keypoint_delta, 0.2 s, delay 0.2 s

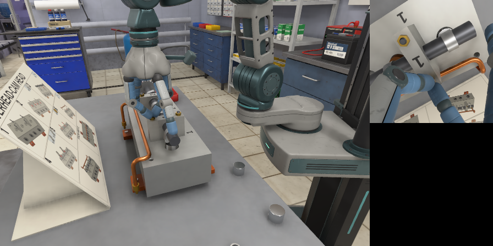R -88 237 508, 0 100 0, -83 -1 -56, 0, tips 0 -8 153, 98 0 156, 0 7 153, -97 0 156. Base. Camera 413, -1 47 88, 100 3 0

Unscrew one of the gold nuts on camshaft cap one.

R499502500486500509516500491t500523482i500500500m500465467r500500500 B500500500
